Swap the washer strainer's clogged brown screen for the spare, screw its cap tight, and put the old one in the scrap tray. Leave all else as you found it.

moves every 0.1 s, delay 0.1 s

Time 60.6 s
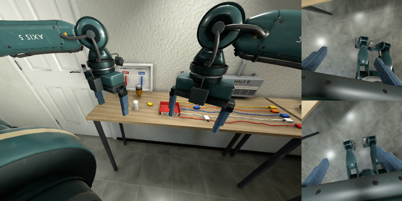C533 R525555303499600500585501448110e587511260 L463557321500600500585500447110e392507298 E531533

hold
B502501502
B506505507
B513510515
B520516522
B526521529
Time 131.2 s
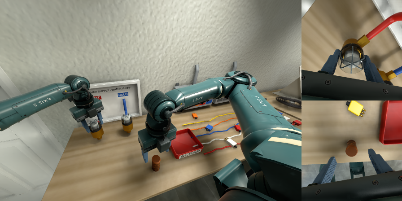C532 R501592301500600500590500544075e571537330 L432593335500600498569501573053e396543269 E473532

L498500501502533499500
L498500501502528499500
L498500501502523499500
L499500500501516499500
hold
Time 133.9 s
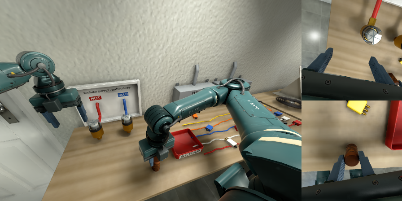C532 R501603301500600500590500543032e570543331 L421571319500600501596500528085e383533255 E473532

R500500500500500500495 L479489463e480495464
L484492473
L489495483
L495498492
hold
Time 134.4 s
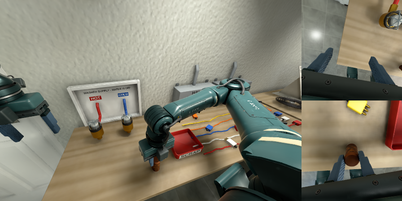C532 R501603301500600500590500543032e570543331 L410566302500600500596500528085e373530239 E473532

hold
L500500500
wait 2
R500494500
R500486500
R501474501500501500500
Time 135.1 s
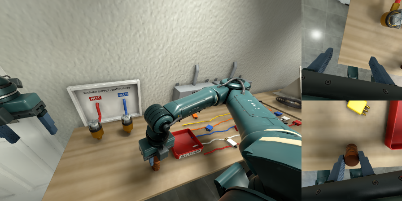C532 R501601301500600500590500543032e570542331 L410566301500600500596500528085e373530238 E473532

R504466503500502500500
R513467509500505500500
R524474517500510500500
R535487524500514500500e547500476
R541500529499517500500e551507469
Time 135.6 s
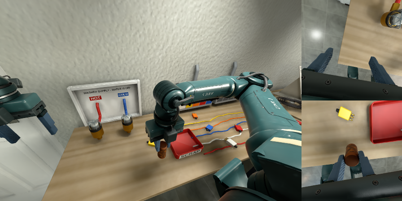C532 R509586306500600500594500533032e579537327 L410566301500600500596500528085e373530238 E473532

R544506531500518500500e550510464
R544507531500518499500
R540506528500516499500
R535506524500514499500
R525504517501510500500
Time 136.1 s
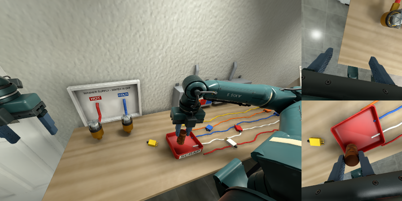C532 R531589322500600499600500502032e604542308 L410566301500600500596500528085e373530238 E473532

R515502511501507500500
R507501506
hold
hold
hold
R499505499
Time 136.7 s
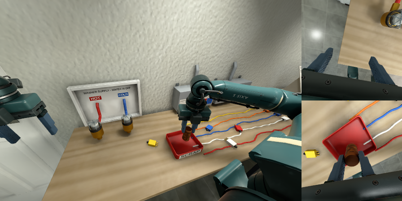C532 R538591326500600500600500493032e609543302 L410566301500600500596500528085e373530238 E473532

R499511499
R500518499
R500522499
R500520499
R500515500
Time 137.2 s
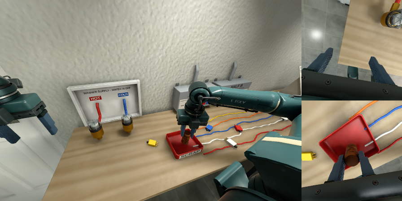C532 R537598326500600500600500494032e609544301 L410566301500600500596500528085e373530238 E473532

R500511500
R500508500
hold
R500502501
hold
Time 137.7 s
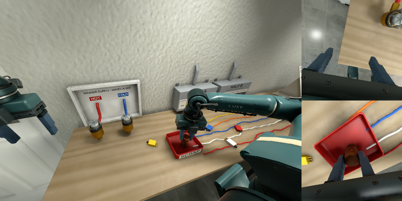C532 R537603326500600500600500493032e609545302 L410566301500600500596500528085e373530238 E473532

hold
R500500500
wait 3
R500500500500500500526
hold
hold
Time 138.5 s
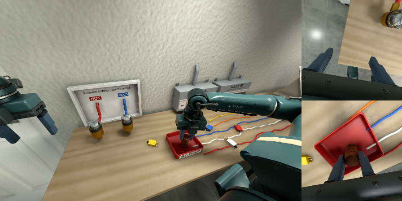C532 R537603326500600500600500493040e609545301 L410566301500600500596500528085e373530238 E473532

hold
hold
hold
R500498500
R500493500
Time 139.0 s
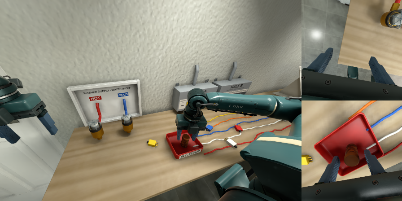C532 R537603326500600500600500493058e609545301 L410566301500600500596500528085e373530238 E473532

R500484500
R500471499
R498461495500500500517
R495457486
R492458477
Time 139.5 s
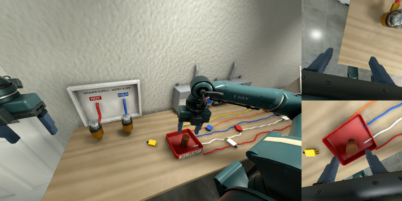C532 R537588324500600500600500493066e609544302 L410566301500600500596500528085e373530238 E473532

R490462473
R491468475
R494478481
R496488489
hold
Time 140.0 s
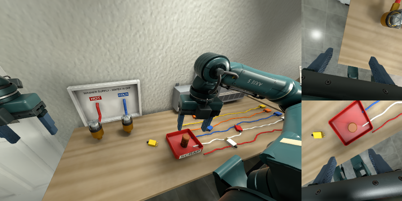C532 R532571312500600500600500493075e604539307 L410566301500600500596500528085e373530238 E473532

R499499499
R500500500
hold
hold
hold
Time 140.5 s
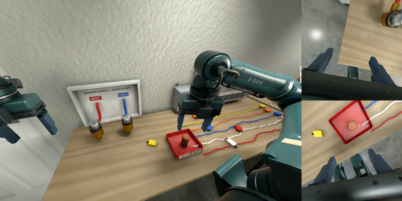C532 R532571312500600500600500494075e604539307 L410566301500600500596500528085e373530238 E473532

hold
hold
hold
hold
hold
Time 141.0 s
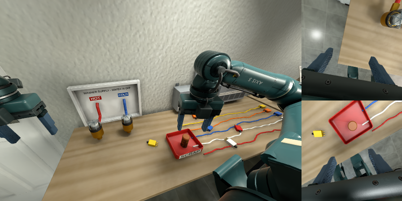C532 R532571312500600500600500493075e604539307 L410566301500600500596500528085e373530238 E473532

done
